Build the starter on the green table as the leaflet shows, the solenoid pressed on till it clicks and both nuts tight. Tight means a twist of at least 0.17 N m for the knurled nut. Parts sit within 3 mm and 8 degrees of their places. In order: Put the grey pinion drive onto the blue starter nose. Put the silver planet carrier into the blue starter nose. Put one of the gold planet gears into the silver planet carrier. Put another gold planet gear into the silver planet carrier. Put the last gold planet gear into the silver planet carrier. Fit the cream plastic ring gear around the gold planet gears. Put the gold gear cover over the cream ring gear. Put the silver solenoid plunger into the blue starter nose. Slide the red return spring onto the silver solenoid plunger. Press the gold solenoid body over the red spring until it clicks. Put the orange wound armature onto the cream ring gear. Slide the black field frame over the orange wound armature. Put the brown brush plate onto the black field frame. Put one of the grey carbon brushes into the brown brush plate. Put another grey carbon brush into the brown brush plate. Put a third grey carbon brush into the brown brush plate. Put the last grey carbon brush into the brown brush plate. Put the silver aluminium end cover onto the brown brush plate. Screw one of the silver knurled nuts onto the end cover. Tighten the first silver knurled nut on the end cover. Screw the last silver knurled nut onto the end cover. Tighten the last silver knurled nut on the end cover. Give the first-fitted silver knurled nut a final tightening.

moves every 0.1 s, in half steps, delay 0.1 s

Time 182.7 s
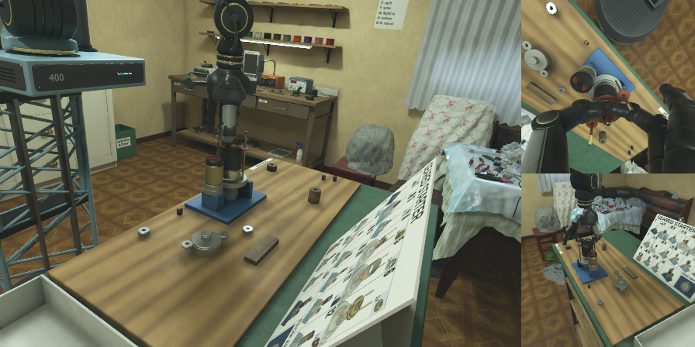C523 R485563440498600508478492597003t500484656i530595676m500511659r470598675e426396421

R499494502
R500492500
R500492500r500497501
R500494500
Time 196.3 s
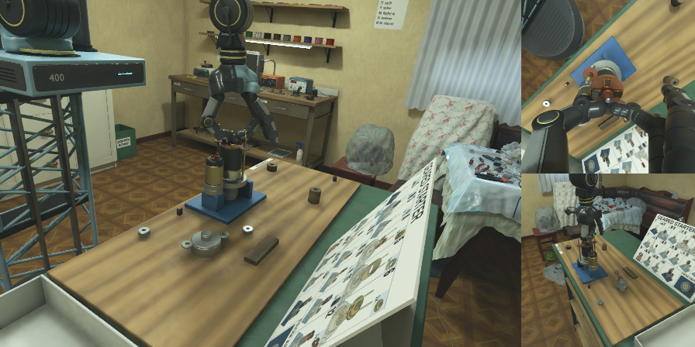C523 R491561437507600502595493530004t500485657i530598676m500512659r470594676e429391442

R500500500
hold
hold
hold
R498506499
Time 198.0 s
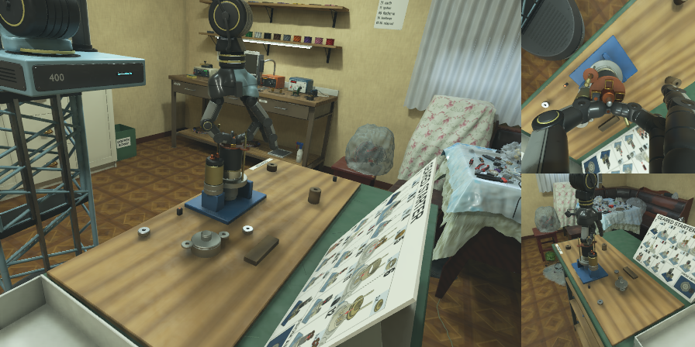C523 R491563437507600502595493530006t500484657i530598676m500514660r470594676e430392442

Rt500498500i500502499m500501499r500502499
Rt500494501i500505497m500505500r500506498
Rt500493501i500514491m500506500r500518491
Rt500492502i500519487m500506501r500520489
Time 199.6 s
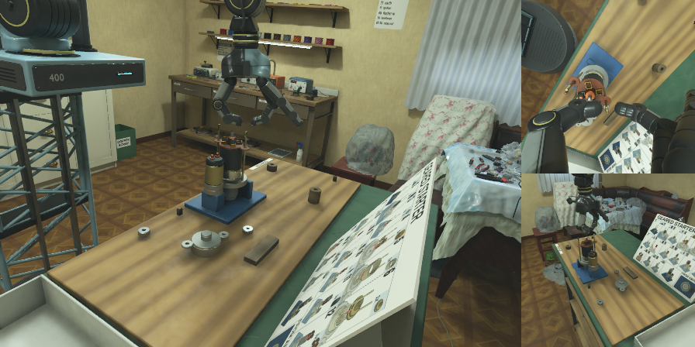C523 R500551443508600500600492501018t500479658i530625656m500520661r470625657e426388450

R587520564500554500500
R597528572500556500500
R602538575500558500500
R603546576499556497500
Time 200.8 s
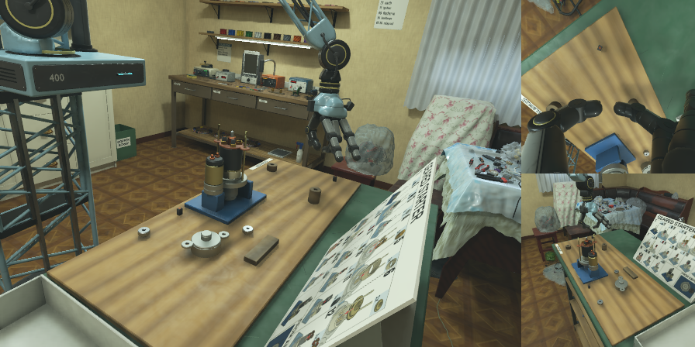C523 R558579485502600492538492408017t500479658i530625657m500519660r470625657e468432496

R574570552502550497500e549608520
R560566541500544496500e540594508
R543556526499536497500
R526540515501526498500
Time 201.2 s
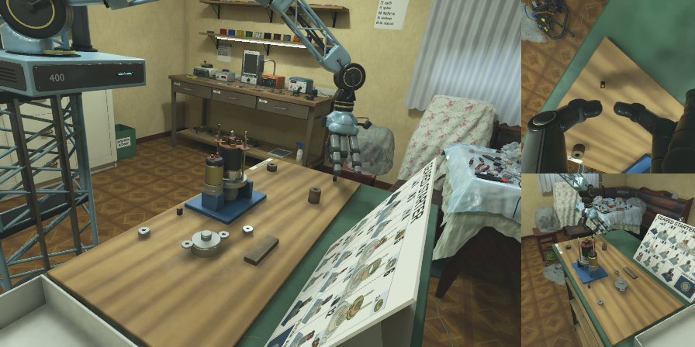C523 R572593495499600491505492401017t500479658i530625657m500519660r470625657e478454502

R512526507502518497500
R504514500502510497500
R500508500501506498500
hold
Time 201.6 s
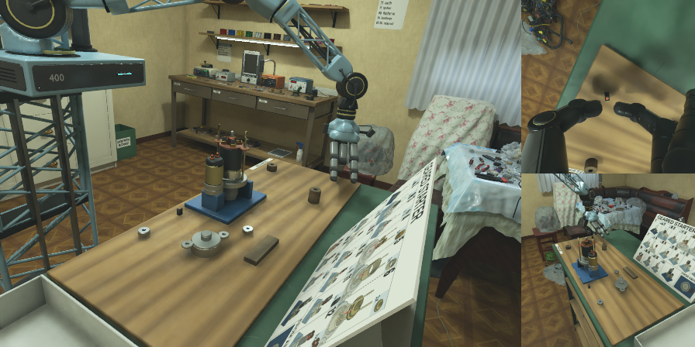C523 R575598497499600492493492401017t500479658i530625657m500519660r470625657e480463503

hold
hold
hold
hold
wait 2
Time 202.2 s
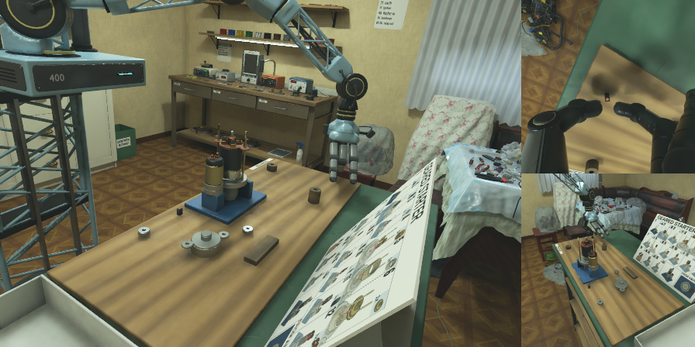C523 R575598497499600492493492401017t500479658i530625657m500519660r470625657e480463503

R502506497500492500500
R501516494500484500500
R501526494
R499530497
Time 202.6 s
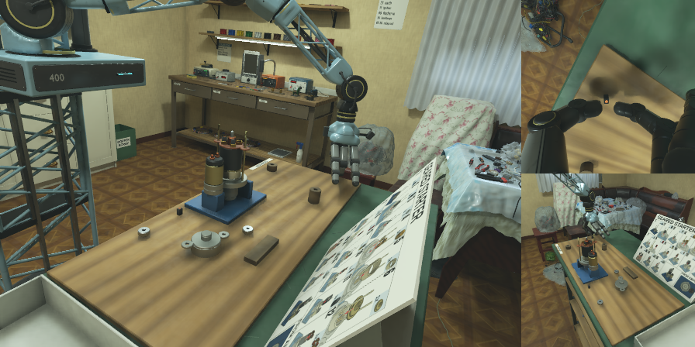C523 R575601496500600492500492400017t500479658i530625657m500519660r470625657e481464503

R500524500
R498516499
R499510497
R499508497
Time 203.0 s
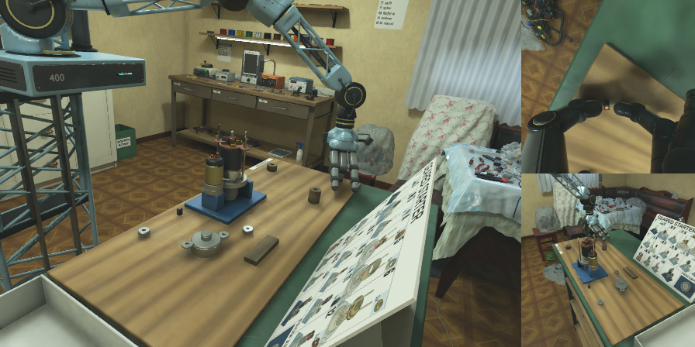C523 R575605496500600492500492400017t500479658i530625657m500519660r470625657e482467502

R500504500
hold
hold
hold
Rt500501500m500498500
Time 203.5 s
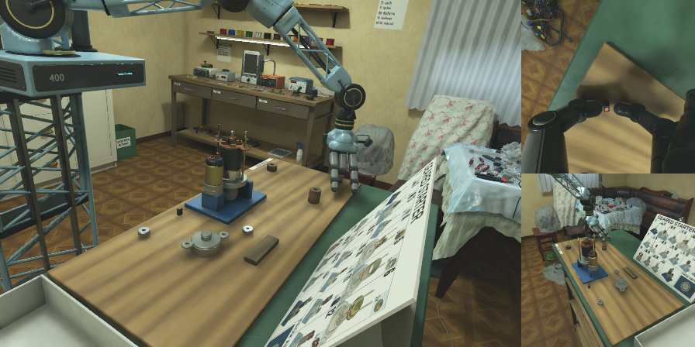C523 R575606496500600492500492400017t500479658i530625657m500519660r470625657e482468502

Rt500505500m500495500
Rm500495500
Rm500494500
Rt500504500m500494500
Rt500504500m500494500
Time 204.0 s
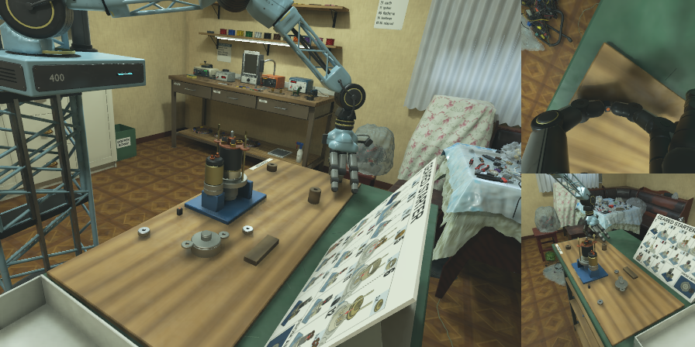C523 R575606496500600492500492400008t500483658i530625657m500514661r470625657e482468502

Rt500501498i500498502m500497497r500499501
Rt500503497i500493506m500493495r500494505
Rt500506495i500493506m500489492r500493506
Rt500506496i500492506m500490494r500492506
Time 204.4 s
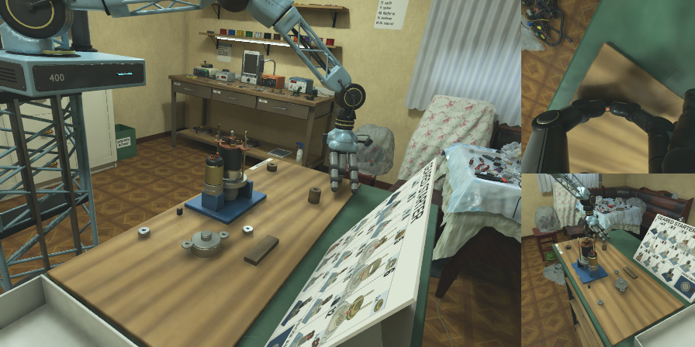C523 R575606496500600492500492400005t500484657i530621660m500511660r470622660e482468502

Rt500507497i500492506m500489495r500492506
Ri500492506m500490495r500492506
Ri500492505r500492505
R500496500i500492505r500492505
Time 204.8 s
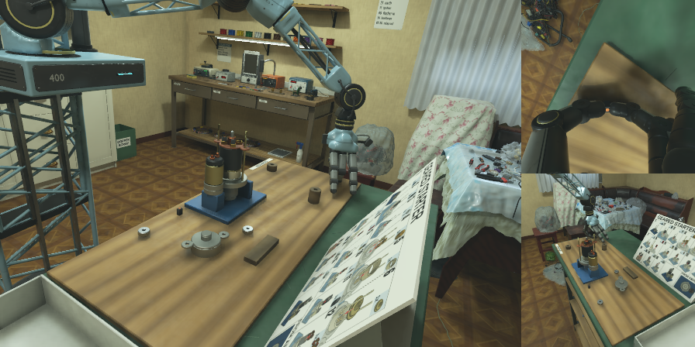C523 R575606496500600492500492400004t500484657i530613666m500511659r470613666e482468502

R498482499500498500500i500492505r500492505
R495464497i500492505r500492505
R479444485500498500500i500492505r500492505
R461432472500496500500
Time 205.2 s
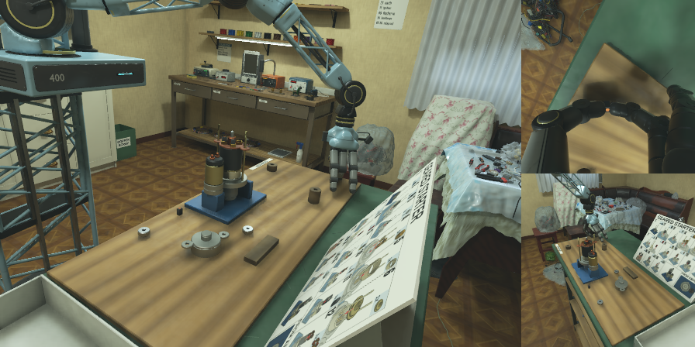C523 R574601496500600492501492400004t500484657i530602673m500511659r470602673e480462502

R440424457500494500500
R422420448499494502500
R411422442499494502500
R409426438499494502500
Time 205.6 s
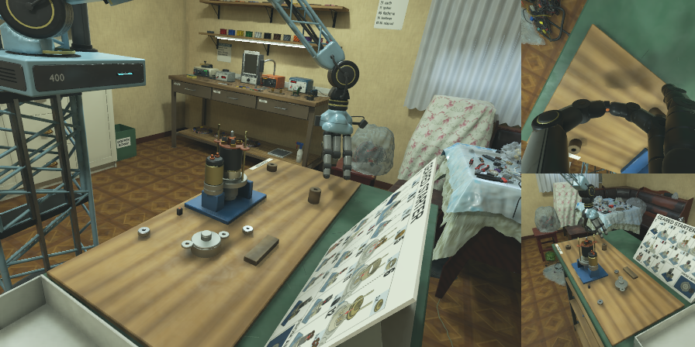C523 R564588488501600492504492400004t500484657i530598675m500511659r470598675e474445500

R406430434499494502500
R406434434499494502500
R404436435501494503500
R402438434500494504500
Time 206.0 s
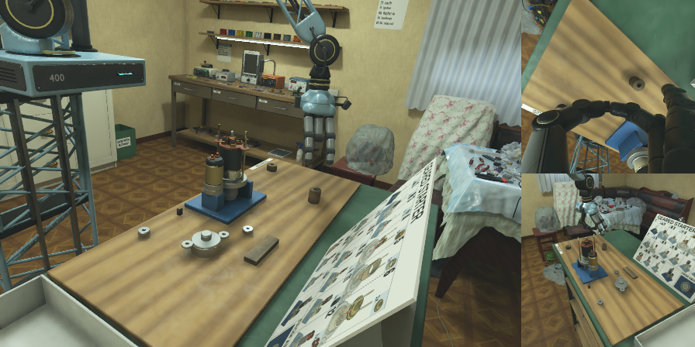C523 R545573476502600492509492401004t500484657i530598676m500511659r470598675e462423493

R401440431498494503500
R401444431499494502500
R401448431499494502500
R400450430501494503500
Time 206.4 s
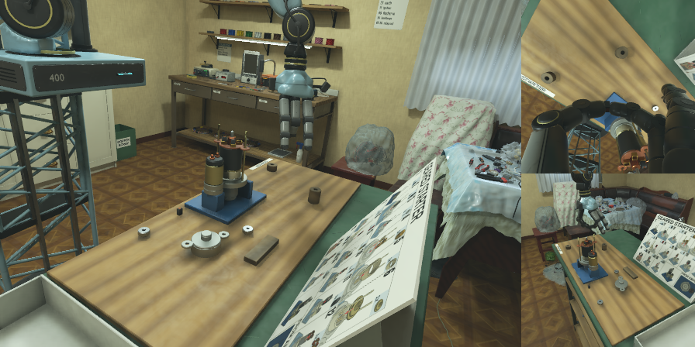C523 R525561462502600492513492401004t500484657i530598676m500511659r470598675e448405485

R400456430500494504500
R401464431499494502500
R416480442499494502500
R435492456499494502500
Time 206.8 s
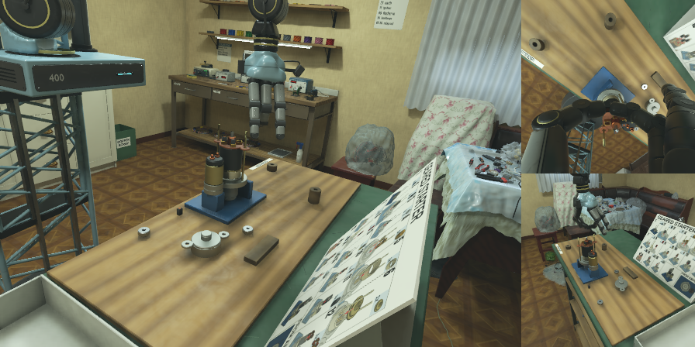C523 R504552448502600493518492402004t500484657i530598676m500511659r470598675e434393476

R461506472
R480512486
R492512493
R497508498499498502500
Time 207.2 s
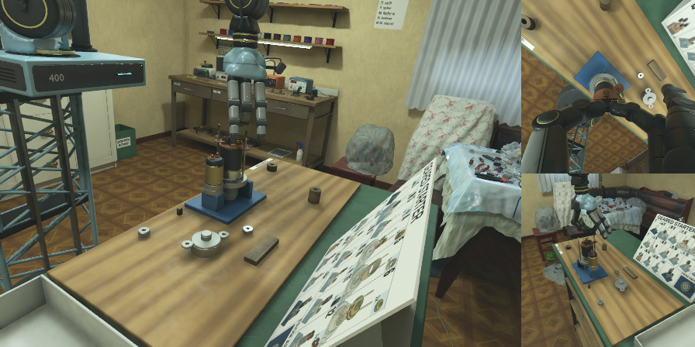C523 R495552442502600492521492402004t500484657i530598676m500511659r470598675e429390472

hold
R500502500
hold
hold
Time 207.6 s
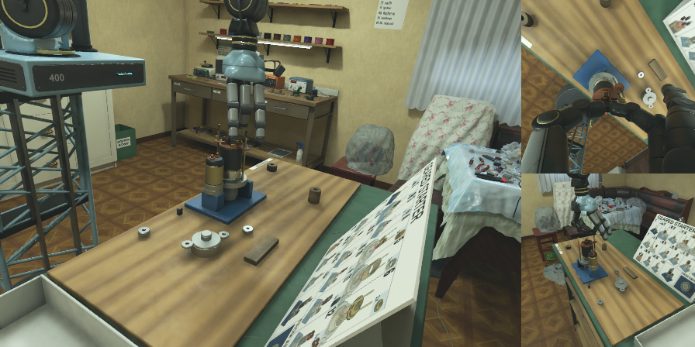C523 R494553442502600492521492403004t500484657i530598676m500511659r470598675e430390472

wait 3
R498510499501500498500
R497518498502498497500
R498526499
R500524500
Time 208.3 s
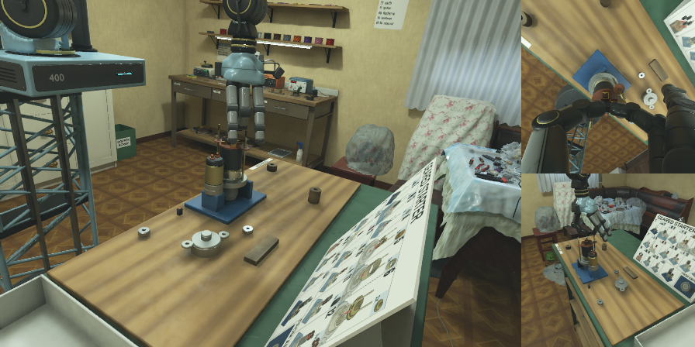C523 R494555441503600493522492403004t500484657i530598676m500511659r470598675e431391471

R500520500
R500516500
R500512500
R500508500
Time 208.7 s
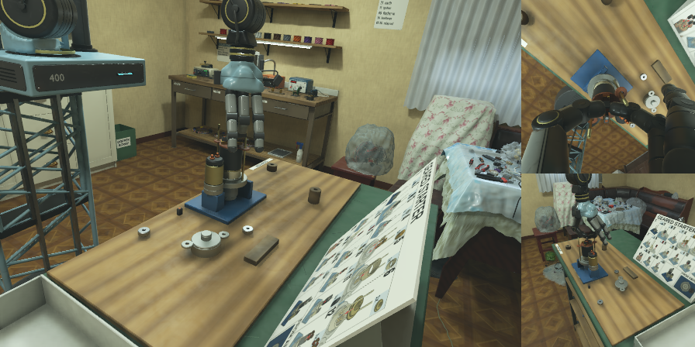C523 R494560441503600493522492403004t500484657i530598676m500511659r470598675e434393470

hold
hold
hold
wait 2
R500502500499500497500
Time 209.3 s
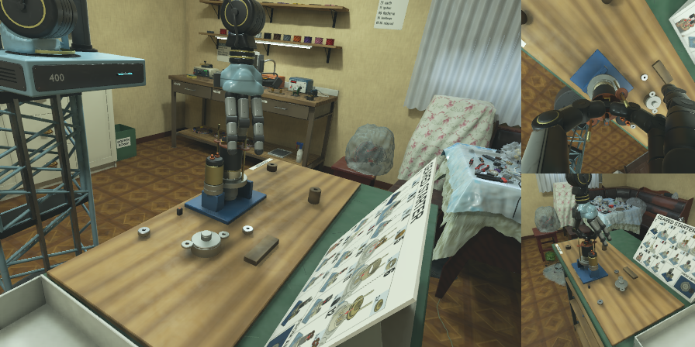C523 R494561441503600493522492403004t500484657i530598676m500511659r470598675e435393470

R500506500500500496500
R499508502
R500510500
R500508500
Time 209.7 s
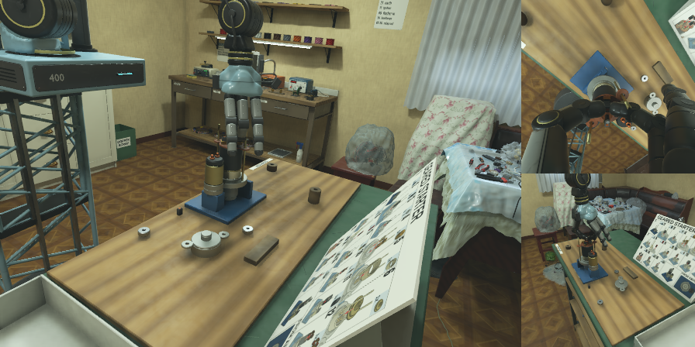C523 R494562442505600493522492403004t500484657i530598676m500511659r470598675e435393469

R500506500
hold
hold
Rt500503499m500495498
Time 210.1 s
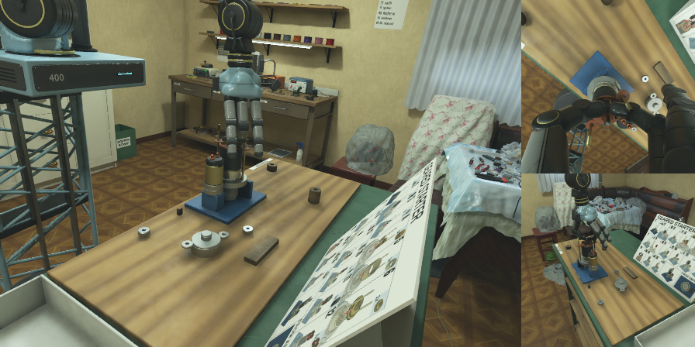C523 R494563442505600493522492403003t500485657i530598676m500511659r470598675e436394469

Rt500500501m500499500
Rt500499500m500501500
hold
Rt500498500m500500499
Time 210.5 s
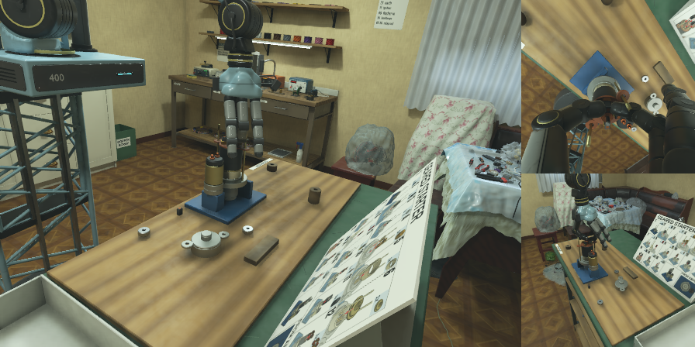C523 R494563442505600493522492403006t500484657i530598676m500513660r470598675e436394469

Rt500498500m500500499
Rt500493501i500502499m500504500r500502499
Rt500492502i500514492m500506500r500514492
Rt500492502i500515491m500507500r500515491
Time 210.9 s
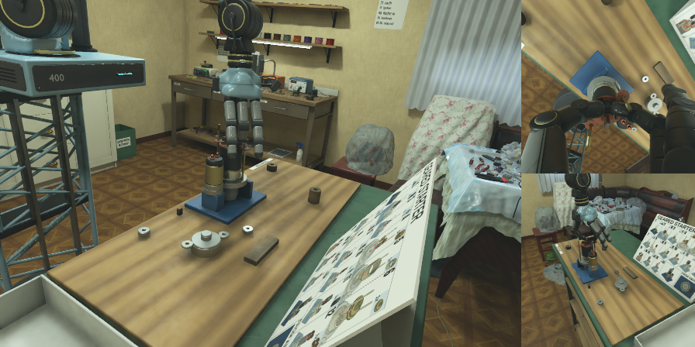C523 R494563442505600493522492403011t500481656i530599675m500515660r470599675e436394469

Rt500498501i500513491m500506500r500513491
Rt500501500i500509493r500509493
Ri500510492r500510492
Rt500502500i500510492r500510492
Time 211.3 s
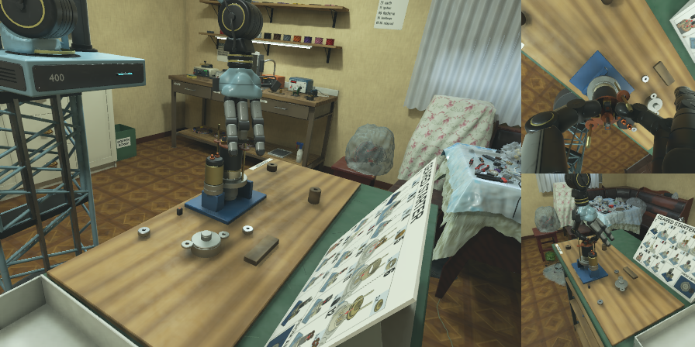C523 R494563442505600493522492403021t500477658i530615665m500522660r470615665e436394469

Ri500508494m500500501r500507494
R498488499500498500500m500499501
R498466499500494500500r500502498
R497444498500478500500m500498500
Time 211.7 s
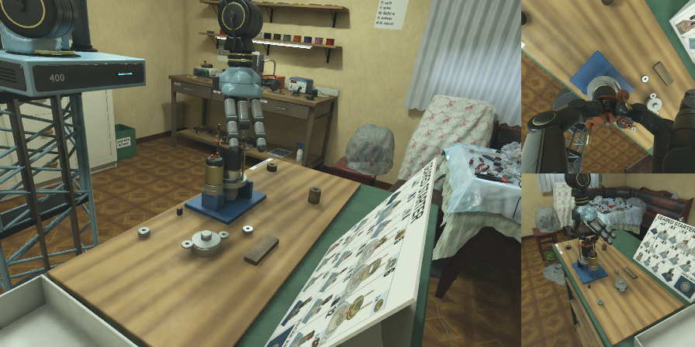C523 R494561442505600493523492403020t500479658i530624658m500522661r470624658e436394469

R492434493500450500500m500498500
R486438489499428502500i500502498
R480448486499418502500
R477462484499418502500
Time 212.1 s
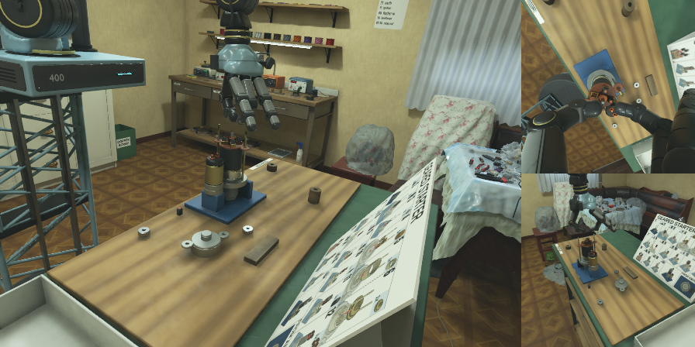C523 R492549440507600495557492419018t500479658i530623659m500520661r470625657e424387464

R476472481499420502500
R474482482499420502500
R472488481501420503500
R472494481500420500500i500503497
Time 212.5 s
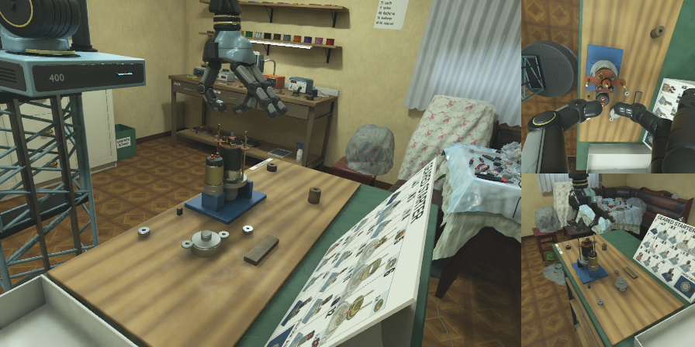C523 R487544437508600499593492464018t500479658i530623659m500520661r470625657e414382456

R473500479500420500500
R472504481499420502500
R472508481499422502500
R472514481500422500500
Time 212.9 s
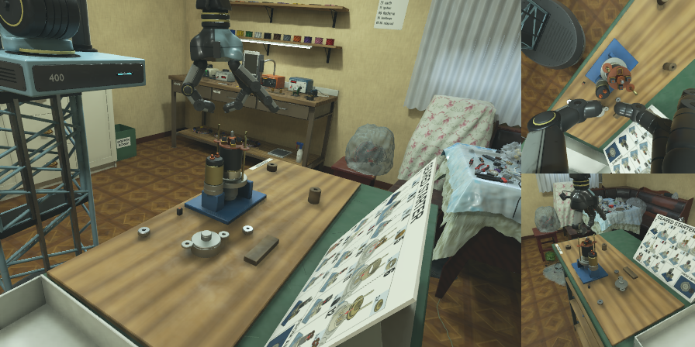C523 R481544433507600503598492521018t500479658i530622659m500520661r470625657e409381448

R470520480500418500500
R470524480499416502500
R470530480499416502500
R472534481500418500500
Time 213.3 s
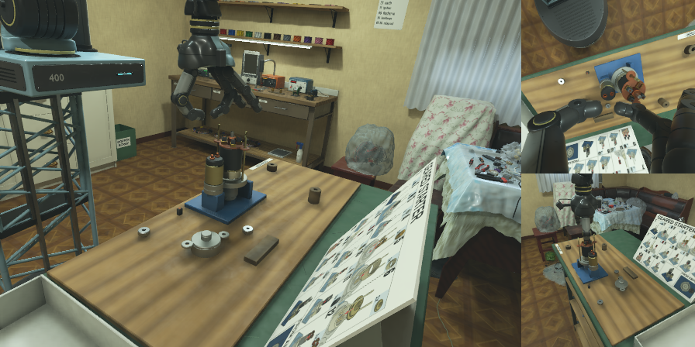C523 R475548429504600507570492571018t500479658i530622659m500520661r470625657e409382439

R470542480500418500500
R473548479498416499500
R474556482498416499500
R474564482498418499500
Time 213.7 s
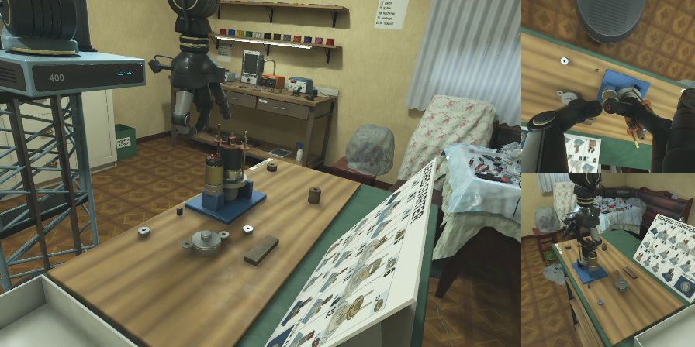C523 R469557425500600508517492598018t500479658i530622659m500520661r470625657e411386428

R474576482500418500500
R475590483500418500500e562554444
R478606487500418500500
R482616491498424499500
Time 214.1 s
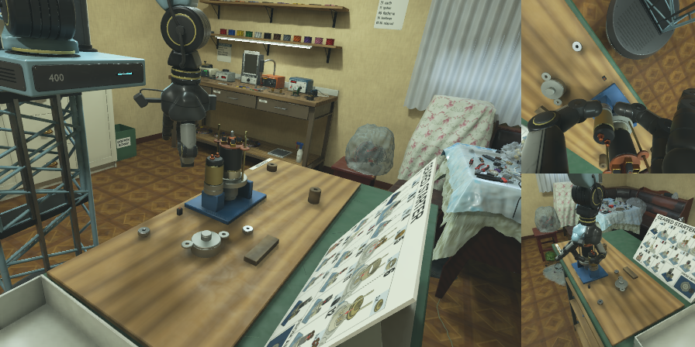C523 R464573422496600507459491591018t500479658i530622659m500519661r470625657e420396415

R488608493498440499500
R493588496498458499500
R497558498498476499500
R498536499498488499500
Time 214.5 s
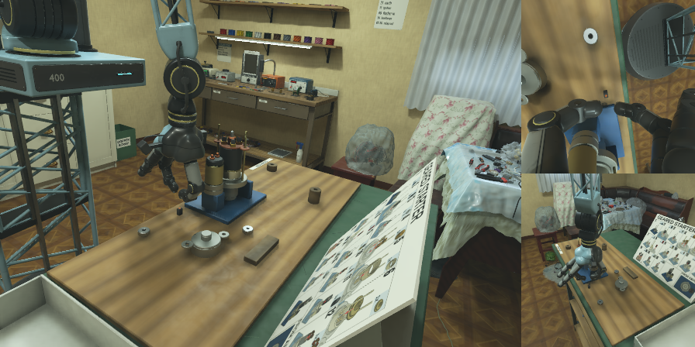C523 R461595421494600506426491566017t500479658i530622659m500519661r470625657e441413409

R501520498498494499500
R501512498
R500504500
hold
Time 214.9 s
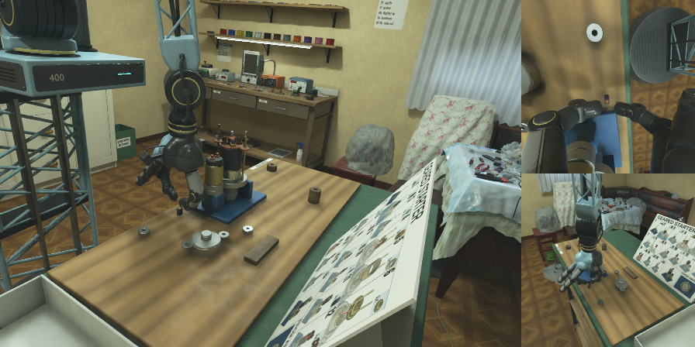C523 R461598420494600505424492564017t500479658i530622659m500519661r470625657e444415410

hold
hold
hold
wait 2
R499518502500502500500i500502498m500499499
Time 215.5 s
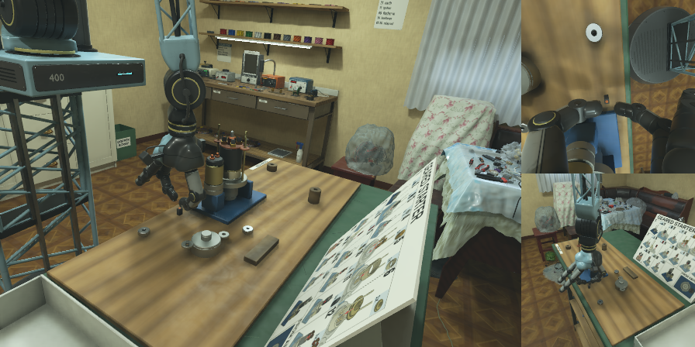C523 R461598420494600505424492564017t500479658i530622659m500519661r470625657e444415410

R499534502i500504497
R501538503500502500500m500499500
R502526501i500502498
R497516501
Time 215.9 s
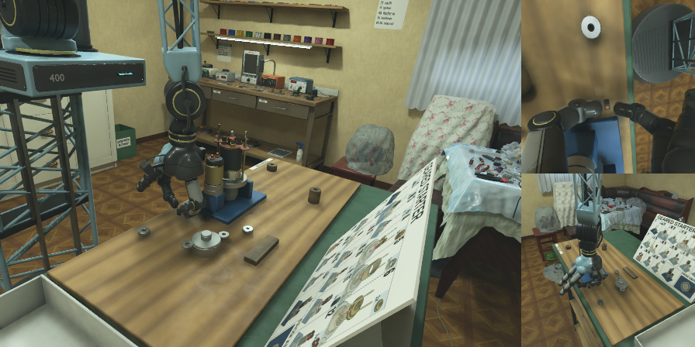C523 R461605421494600505425492565017t500479658i530625657m500519660r470625657e451421412

R500510500
hold
hold
hold
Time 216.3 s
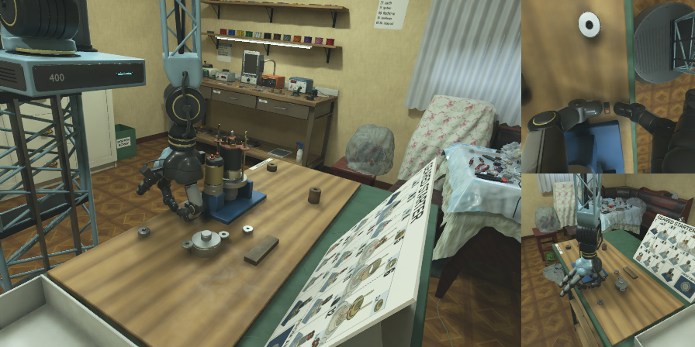C523 R461606421494600505425492565017t500479658i530625657m500519660r470625657e452422412

hold
Rt500503500m500496500
Rt500505500m500495500
Rm500495500
Rt500504500m500495500
Rt500504500m500495500
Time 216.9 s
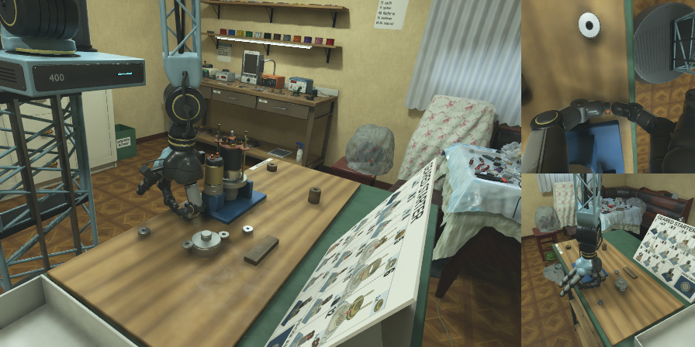C523 R461606421494600505425492565008t500483658i530625657m500514660r470625657e452422413

Rt500500499m500498499
Rt500502498i500496503m500494496r500496504
Rt500504496i500493506m500490493r500493506
Rt500506496i500493506m500489493r500493506
